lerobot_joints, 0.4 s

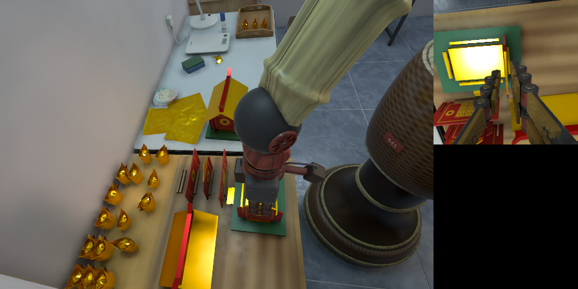R joints -8 28 30 87 2 33 30, 616 83 123, 1 2 -100, 40 92 2, 15. Torso joints 264. Base. Camera 691 246 605, -3 -59 -80, -96 23 -13
{"j1.pos": -7.6, "j2.pos": 28.1, "j3.pos": 30.4, "j4.pos": 87.4, "j5.pos": 1.7, "j6.pos": 33.3, "j7.pos": 29.7, "grip.pos": 11, "t1.pos": 263.7, "forward.pos": 0.0, "left.pos": 0.0, "turn_left.pos": 0.0}

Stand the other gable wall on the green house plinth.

{"j1.pos": -6.8, "j2.pos": 23.5, "j3.pos": 27.9, "j4.pos": 88.5, "j5.pos": 1.3, "j6.pos": 39.1, "j7.pos": 35.3, "grip.pos": 24, "t1.pos": 263.8, "forward.pos": 0.3, "left.pos": 0.0, "turn_left.pos": 0.0}
